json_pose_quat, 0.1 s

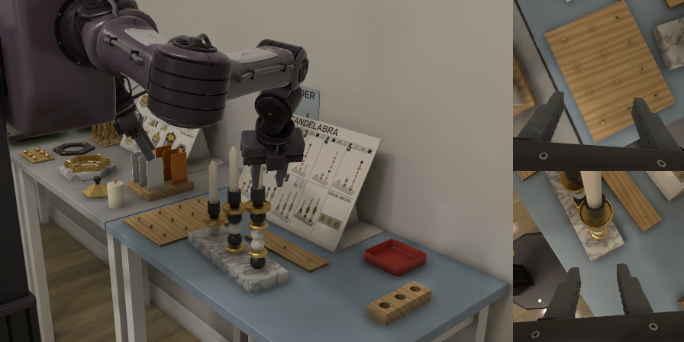R 347 -286 281, 24 41 -88, 87 -50 1, 37. L 392 246 198, 38 -23 -90, -51 -86 0, 70. Base. Camera -393 -1138 709, 60 72 -34, 77 -64 0
{"right": {"position": [0.347, -0.286, 0.281], "rotation": [0.122, -0.838, -0.486, -0.216], "gripper": 0.037}, "left": {"position": [0.392, 0.246, 0.198], "rotation": [0.062, 0.939, -0.256, 0.220], "gripper": 0.070}, "base": [0.000, 0.000, 0.000]}

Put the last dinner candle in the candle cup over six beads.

{"done": true}
